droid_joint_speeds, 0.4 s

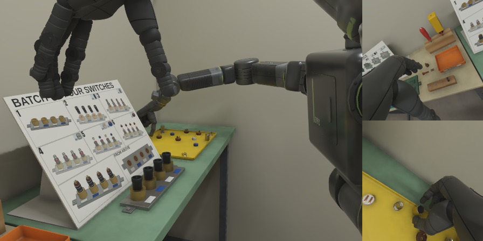R joints 100 60 -103 75 73 -49 37, 624 -449 32, 0 0 -100, 98 -22 0, 17, tips 15 25 124, 15 69 125, 6 43 74, -10 40 66, -22 39 60. L joints 108 71 -56 107 85 -101 33, 439 369 311, 0 0 -100, -100 0 0, 96, tips 15 12 123, 21 -106 124, 4 -106 125, -13 -107 122, -28 -104 102. Torso joints 215. Base. Camera 325 672 343, 13 -97 -22, -99 -13 -2

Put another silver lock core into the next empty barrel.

[0.00, 0.00, 0.00, 0.00, 0.00, 0.00, 0.00, 0.96, 0.000, 0.019, -0.002, 0.001, -0.021, -0.002, 0.000, 0.000, 0.000, 0.000, 0.000, -0.003, 0.000, 0.000, 0.000, 0.00, 0.00, 0.00, 0.00, 0.00, 0.00, 0.00, 0.00, 0.000, 0.000, 0.000, 0.000, 0.000, 0.000, 0.000, 0.000, 0.000, 0.000, 0.000, 0.000, 0.000, 0.000, 0.000, 0.000, 0.000, 0.000, 0.000]
